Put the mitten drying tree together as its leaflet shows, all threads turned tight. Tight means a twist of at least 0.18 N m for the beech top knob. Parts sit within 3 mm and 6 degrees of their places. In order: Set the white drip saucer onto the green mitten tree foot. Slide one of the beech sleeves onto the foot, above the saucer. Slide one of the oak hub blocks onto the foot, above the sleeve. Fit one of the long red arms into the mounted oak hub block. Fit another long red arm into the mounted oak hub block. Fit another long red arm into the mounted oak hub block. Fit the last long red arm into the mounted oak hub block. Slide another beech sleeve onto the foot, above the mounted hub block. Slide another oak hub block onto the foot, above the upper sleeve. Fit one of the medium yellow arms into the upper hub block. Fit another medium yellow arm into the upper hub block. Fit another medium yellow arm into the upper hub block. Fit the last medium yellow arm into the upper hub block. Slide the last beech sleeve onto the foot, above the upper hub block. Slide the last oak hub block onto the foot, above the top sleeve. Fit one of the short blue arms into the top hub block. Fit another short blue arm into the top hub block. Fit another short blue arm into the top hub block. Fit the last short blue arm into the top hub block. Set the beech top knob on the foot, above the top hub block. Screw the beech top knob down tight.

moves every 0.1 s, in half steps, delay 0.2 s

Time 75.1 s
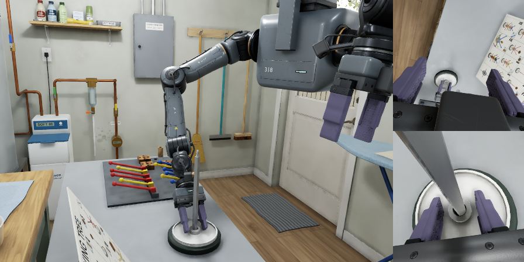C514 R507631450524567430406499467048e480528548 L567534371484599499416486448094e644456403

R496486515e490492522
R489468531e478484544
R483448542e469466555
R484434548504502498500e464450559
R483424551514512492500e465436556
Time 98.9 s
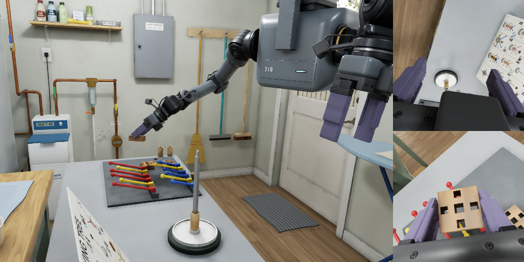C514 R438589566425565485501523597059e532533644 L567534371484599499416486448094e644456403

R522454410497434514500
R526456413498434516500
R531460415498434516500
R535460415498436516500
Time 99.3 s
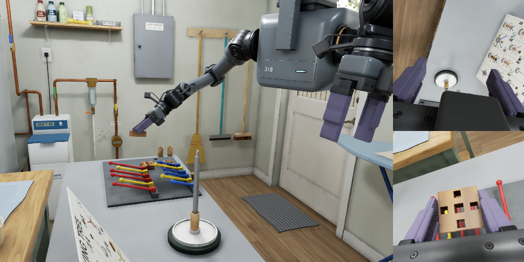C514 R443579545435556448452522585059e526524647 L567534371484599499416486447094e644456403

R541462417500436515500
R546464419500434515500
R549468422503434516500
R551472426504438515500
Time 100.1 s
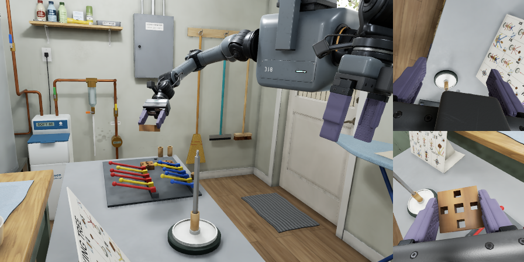C514 R462566515487549414402505518059e500506640 L567534371484599499416486448094e644456403

R517490480502478506500e440404456
R529490472503472507500e425374426
R554486449506454508500e420380395
R579486431508442509500e427400377
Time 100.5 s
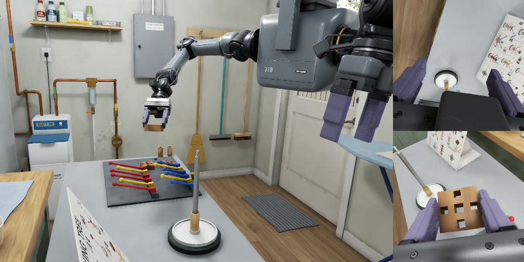C514 R467564509500551414400500499059e487486629 L567535371484599499416486448094e644456403

R587486430510440509500e442418366
R590488435512440508500e459434369
R590490440514442507500
R587490443513448505500
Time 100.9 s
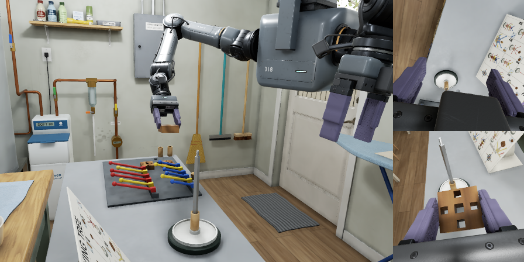C514 R486561494533559426411495456059e475467601 L567535371485599499416487447094e644456403

R578492449512454503500e491472393
R568494456512460503500e498480405
R551496467511470504500e502486428
R533498480505482502500e502496458
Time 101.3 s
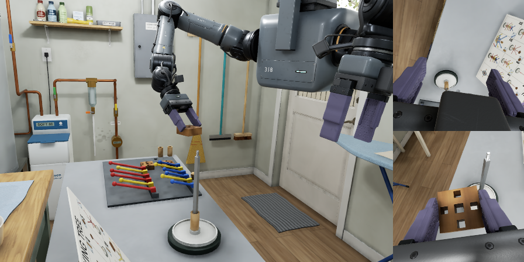C514 R504560483554566449432498426059e472460576 L567534371484599499416486448094e644456403

R514498492503492501500e500500485
hold
hold
hold
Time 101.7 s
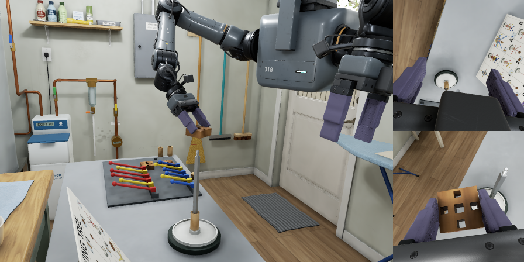C514 R508559480558569456439500421059e473459571 L567534371484599499416486448094e644456403

R499500483
R499500461
R500500439
R498502429e494530457
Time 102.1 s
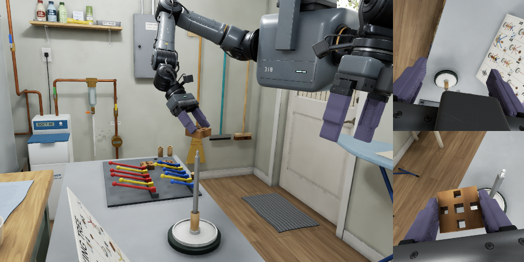C514 R508559476558569456439500421059e472460567 L567534371484599499416486447094e644456403

R499500446e492536475
hold
R498498496
hold
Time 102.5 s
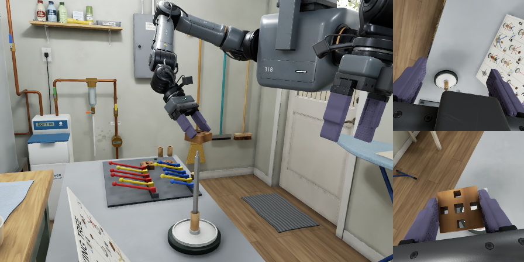C514 R508559466558569456439500421059e472465561 L567534371484599499416486448094e644456403

hold
hold
R502494519
R501486537
R500482546
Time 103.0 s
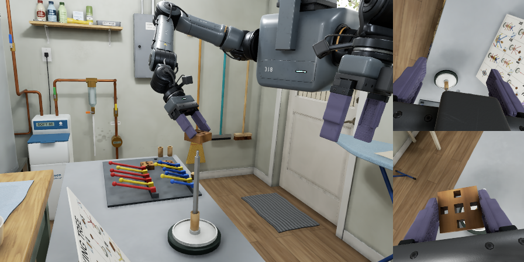C514 R508559466558569455439500421059e471465562 L567534371484599499416486447094e644456403

R503482547
R502482549
R500480550
R500480550
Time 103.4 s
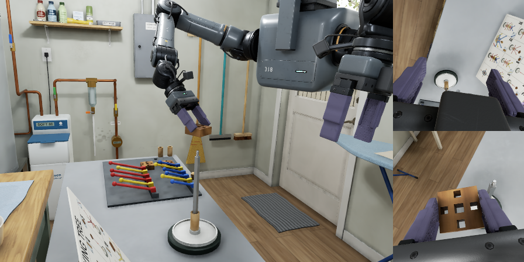C514 R508555476557569455439500421059e472461573 L567534371484599499416486448094e644456403

R501482548
R503482542
R502486536500500500500
R501492522
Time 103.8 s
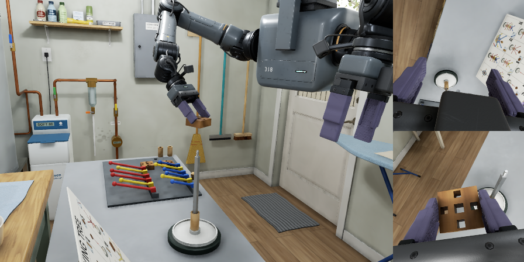C514 R508551487557569455439500421059e474458584 L567534371484599499416486448094e644456403

hold
hold
hold
hold
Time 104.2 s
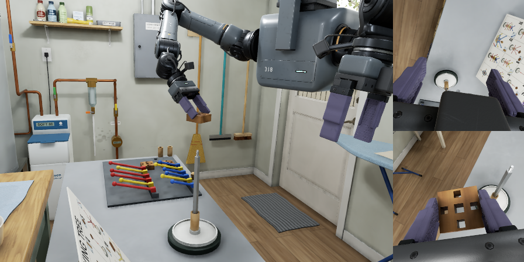C514 R508550491557569455439500421059e474457587 L567534371484599499416486447094e644456403

hold
R496498502500502500500
R487498506500504500500
R478496509500504500500
R471496513500506500500
R466494517500510500500
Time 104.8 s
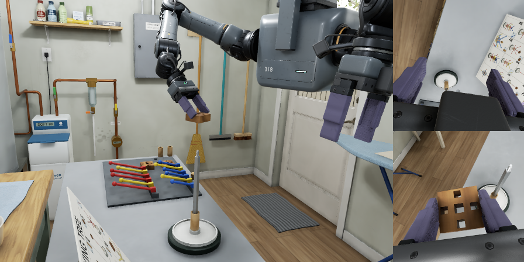C514 R506549491556569454437499422059e475457589 L567534371484599499416486448094e644456403

R459492520500512500500
R454492524500512500500e512494534
R451490528500514500500e515492535
R450490530500516500500e516496541
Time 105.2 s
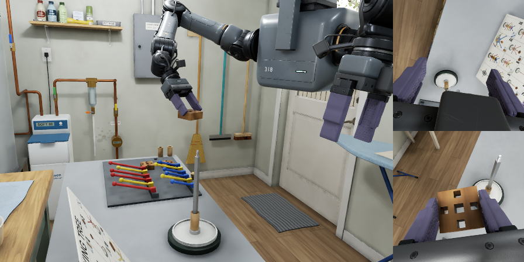C514 R497548496552568449431499428059e477457597 L567534371484599499416486448094e644456403

R449488533500516500500e517500545
R448488535502518499500e519502544
R449490537502518499500e520502546
R451490538500518500500e522502545
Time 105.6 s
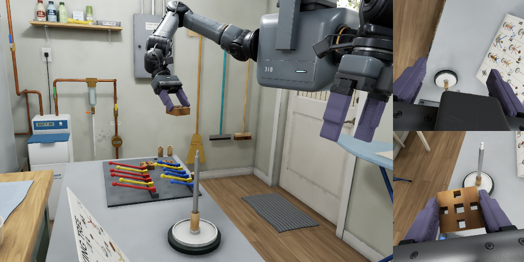C514 R487545502547568444423499436059e480457607 L567534371484599499416486448094e644456403

R455492541500518500500e522506547
R459494541500518500500e523512549
R462494538500518500500e524514546
R466498538500518500500
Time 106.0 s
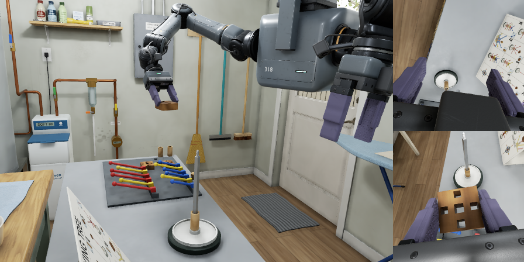C514 R476543511538568438415500448059e485459617 L567534371484599499416486448094e644456403

R472502536500518500500
R480508528500518500500e520540546
R487512521502516499500e514568548
R496514511502512499500e508586540
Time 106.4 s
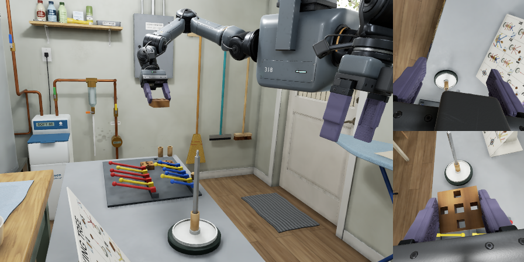C514 R469543519529568433408500460059e490465627 L567534371484599499416486448094e644456403

R501512502501506502500e504592524
R503510497501504502500e501584517
R504510494e497562508
R505508491e497544497
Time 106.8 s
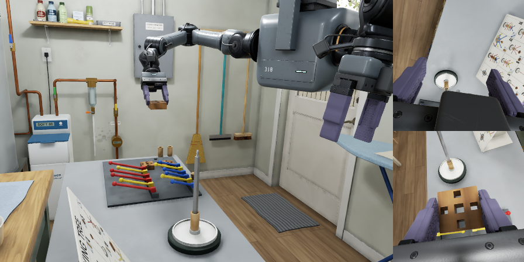C514 R468546521524568431406500467059e492484634 L567534371484599499416486447094e644456403

R506510489e497534497
R509510485e495526493
R513510479e492524491
R518512475499498498500e487526486
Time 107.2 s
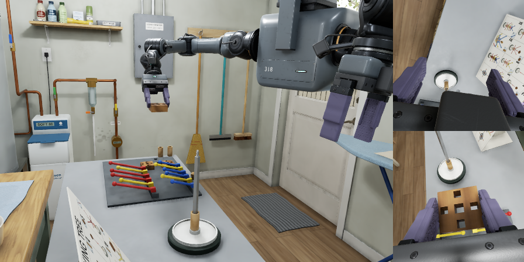C514 R470548519523569431405500468059e490492633 L567535371484599499416486447094e644456403

R522510469499494498500e485526480
R524510466500494500500e481524476
R527508462500492500500e479522472
R531508461500490500500e478518468
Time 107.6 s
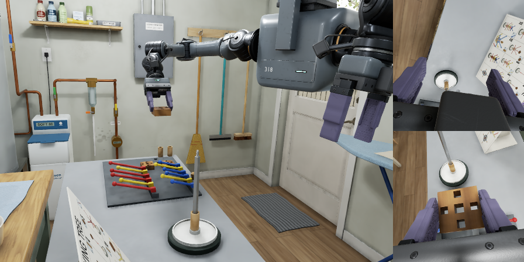C514 R474551513525568431406500465059e487498628 L567534371484599499416486448094e644456403

R534504457500488500500e475518463
R538504456500486500500e474514459
R539504455500484500500e472508455
R542502456500482500500e471498452
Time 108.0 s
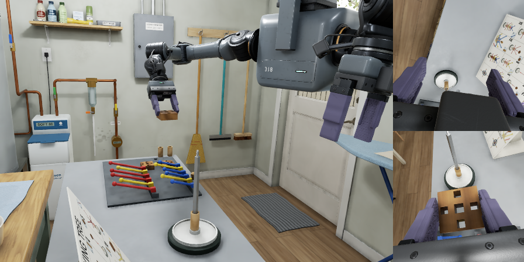C514 R481552504531568434409500458059e482502620 L567534371484599499416486448094e644456403

R543500458500482500500e472496451
R542500460500482500500e475496452
R541502463500482500500e474488450
R540500466500480500500e477482451
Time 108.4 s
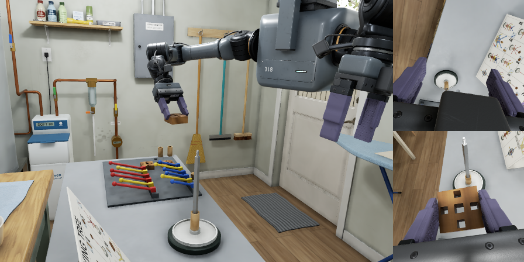C514 R491553493541568439417500445059e476501609 L567534371484599499416486448094e644456403

R538500471500480500500e480482452
R535502476499482498500e485484461
R531502480499484498500e487480464
R528502484500484500500e486478462
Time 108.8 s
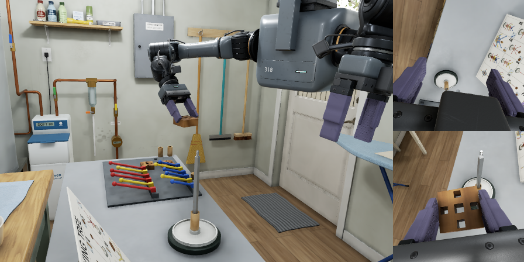C514 R499553487548568445425500434059e471498599 L567534371484599499416486448094e644456403

R520502487500486500500e488480468
R516504491500488500500e491480473
R511504495500488500500e495482478
R509502496500490500500e492484482
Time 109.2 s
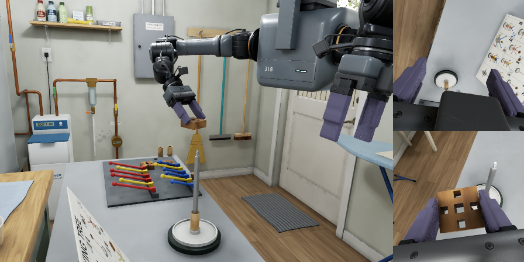C514 R504554484555568451433501426059e469493592 L567534371484599499416486447094e644456403

R506502499500492500500e499486487
R502500499
R501500497500496500500
R502502499
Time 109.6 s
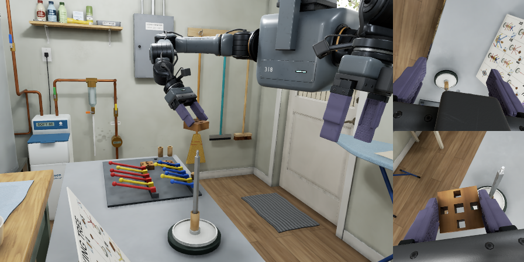C514 R506554483558568455438501421059e468490589 L567534371484599499416486448094e644456403

hold
hold
hold
R501502482
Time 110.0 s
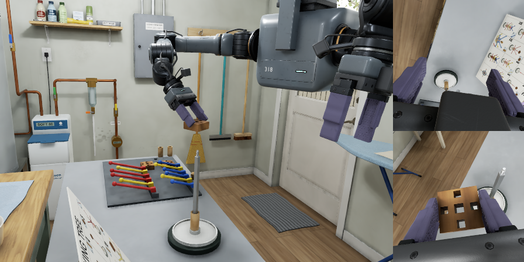C514 R506555483558568456439501421059e468490589 L567534371484599499416486448094e644456403

R502506460
R503510436
R503512420
R503514410
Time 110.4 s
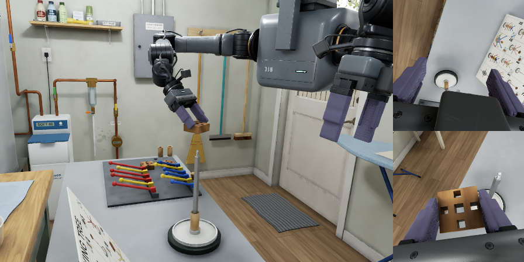C514 R507556475559568456440501420059e467491580 L567534371484599499416486447094e644456403

R504516407e504504407
R504518418
R503520436499500503500
R499526463
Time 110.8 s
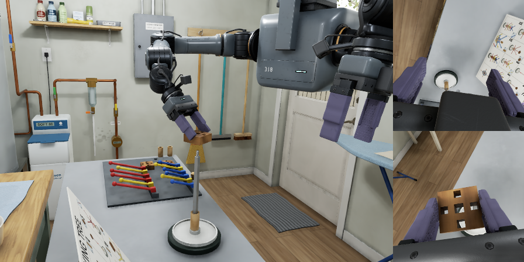C514 R507559455559568456440501420059e468493561 L567534371484599499416486447094e644456403

R499530487
R500528500
R500522500
R500518500
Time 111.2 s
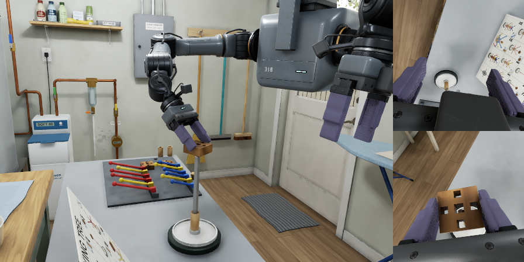C514 R508565451558569456440500420059e469495555 L567534371484599499416486448094e644456403

R500516500
R500510500
hold
hold
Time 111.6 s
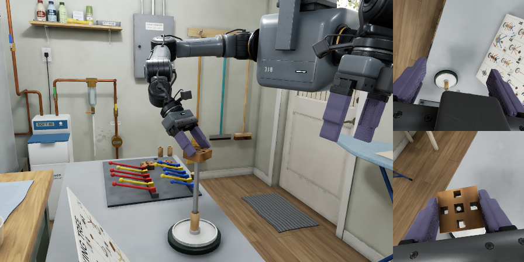C514 R507569451558569456440500420059e470497555 L567534371484599499416486448094e644456403

hold
hold
R501498497499500498500
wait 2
R501520497
R501544497
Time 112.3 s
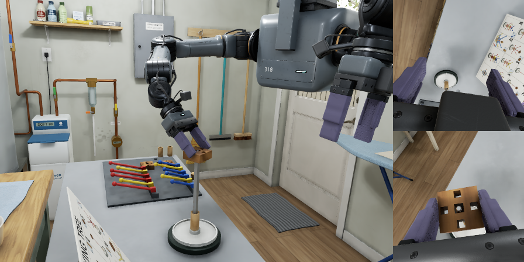C514 R507569451558568456440501420059e470497555 L567534371484599499416486448094e644456403

R501570497
R501586497
R501598497
R501600497
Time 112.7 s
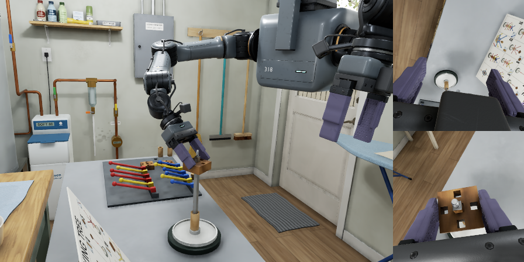C514 R507585451559568456440501420059e471504552 L567534371484599499416486448094e644456403

R503598497
R503590497
R503572497
R503552497
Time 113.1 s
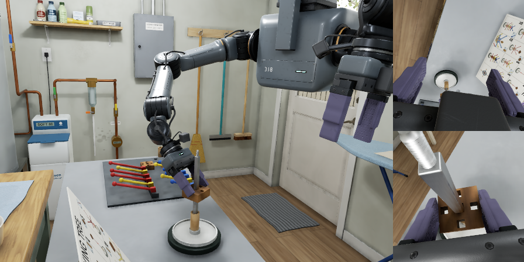C514 R507604451559568456440501420059e476515547 L567534371484599499416486448094e644456403

R501536497
R503524497500500500516
R503512497
hold
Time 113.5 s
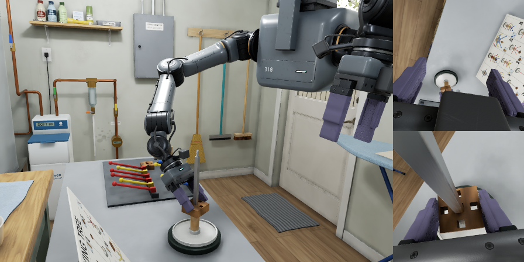C514 R507612451558568456440501420059e478520544 L567534371484599499416486448094e644456403

hold
hold
hold
hold
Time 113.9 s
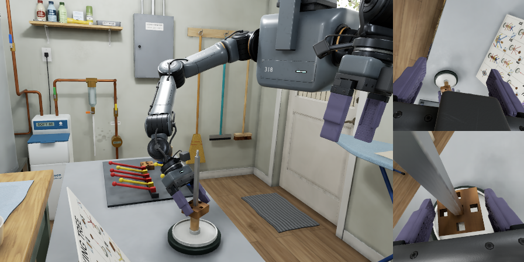C514 R508613450558568456440501420075e479520544 L567534371484599499416486447094e644456403

hold
hold
hold
R498500501
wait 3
R489486509
R477470518
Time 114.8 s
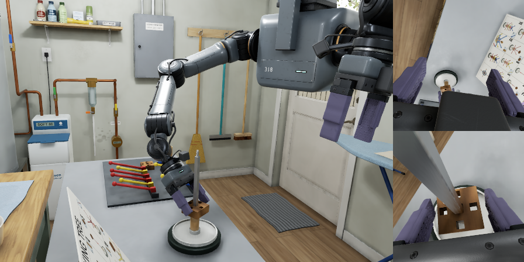C514 R507613451559568456440501420075e479520544 L567534371484599499416486448094e644456403

R465454526
R462444529500502500500
R457436536502512506500
R454440546508526509460
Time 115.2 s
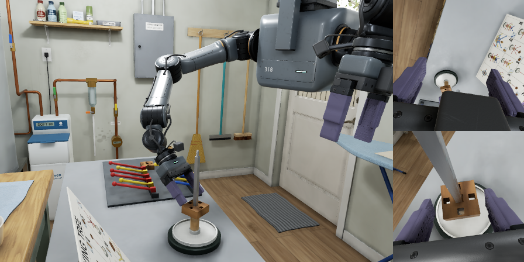C514 R500602456557569455438500422075e474514551 L567534371484599499416486448094e644456403

R453472557516548513460
R454504565522568517460
R458520570527576517500
R456522571530578513460
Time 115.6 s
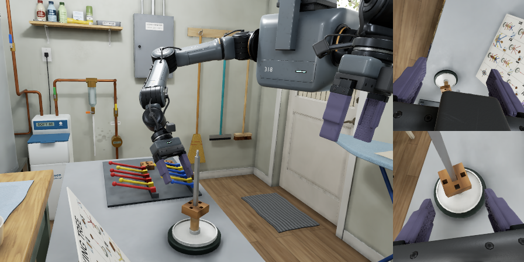C514 R491597468533579448415501447073e469508571 L567534371484599500416486448094e644456403

R458524575532578508474e500494526
R461524576532578504500e499492507
R461524576534578498500
R464524579534578494500
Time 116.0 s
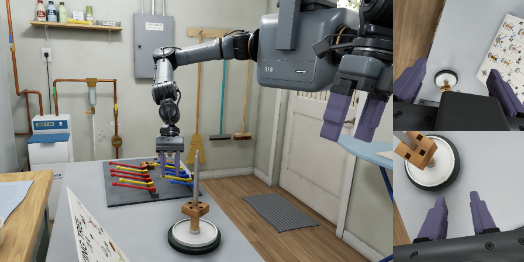C514 R481602484499591459400501504032e469507579 L567534371484599499416486447094e644456403

R468522579532578488500
R471522580530578485500
R471522580528578479500
R474524576525576476500
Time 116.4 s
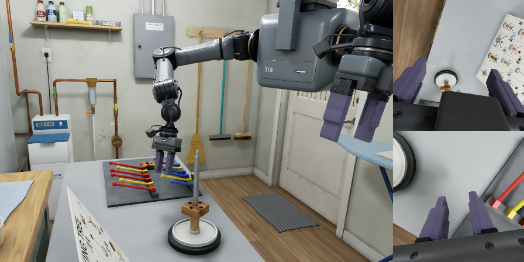C514 R474607504491599489424501565032e469508578 L567534371484599499416486448094e644456403

R479532568520570476500
R484540555515558478500
R489542535507536486500e504514505
R496538517504516494500
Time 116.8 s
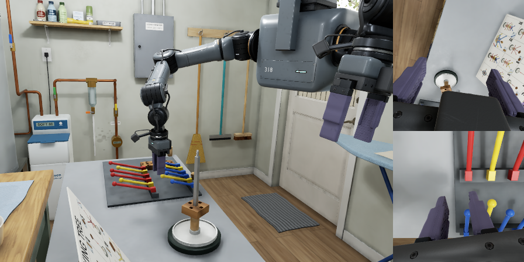C514 R469613516505600502460500592032e470511580 L567534371484599499416486448094e644456403

R500522504501506497500
R500508500
hold
hold
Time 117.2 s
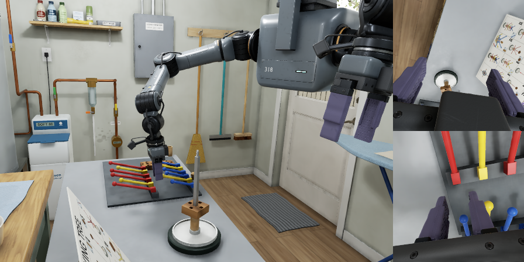C514 R469618518508600503468500595032e470513579 L567534371484599499416486448094e644456403

hold
hold
R485506496
R469512489
R456518484
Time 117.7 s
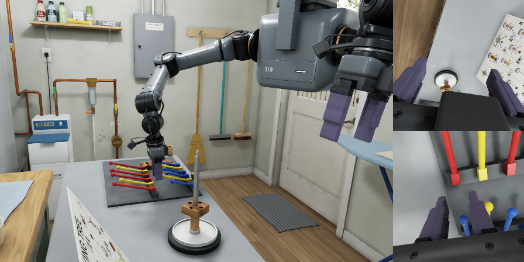C514 R466619518508600503468500595032e470513579 L567534371484599499416486448094e644456403

R448524481
R457530486
R472534490
R488534497
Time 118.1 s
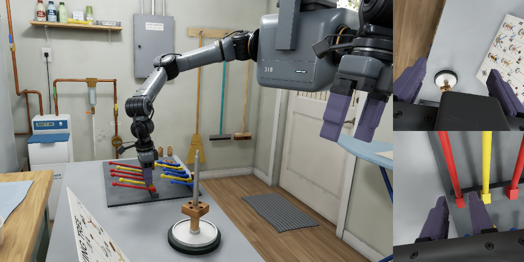C514 R457625514508600503468500595032e471516571 L567534371484599499416486448094e644456403

R499528498
R503516501
hold
hold
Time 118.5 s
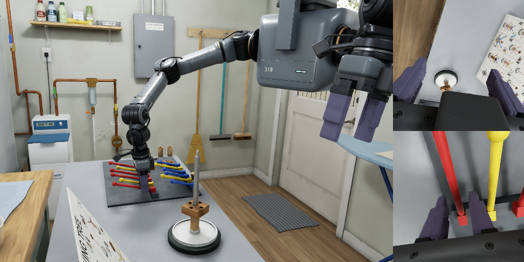C514 R456630514508600503467500595032e472519568 L567534371484599499416486448094e644456403

R500500500500502500468
hold
hold
hold
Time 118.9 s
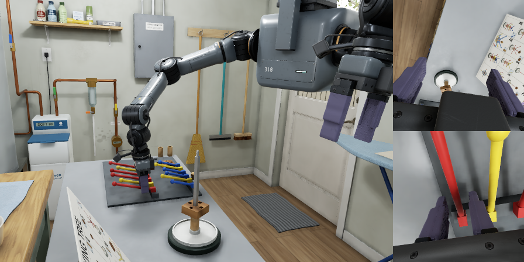C514 R456630514508600503468500595032e472519568 L567534371484599499416486448094e644456403

hold
hold
hold
hold
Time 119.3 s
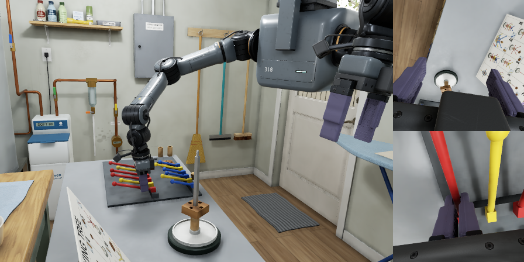C514 R456630514508600503468500595008e472519568 L567534371484599499416486448094e644456403

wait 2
R499488498
R497474499
R496466500500500500500
R497464499
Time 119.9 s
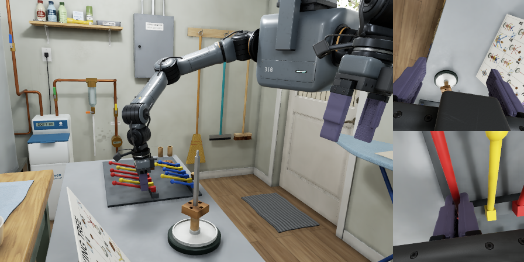C514 R456627514508600503468500595008e472517569 L567534371484599499416486448094e644456403

R497454497
R499442487500504500500
R509438459500516500500
R519446433501528502500
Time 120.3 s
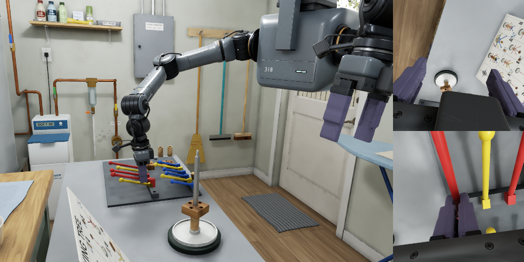C514 R456617512508600502469500595008e470513572 L567534371484599499416486448094e644456403

R525458415501534502500e502486445
R528468412499536503500
R528470412500536504500
R530472413502536504500e514492426
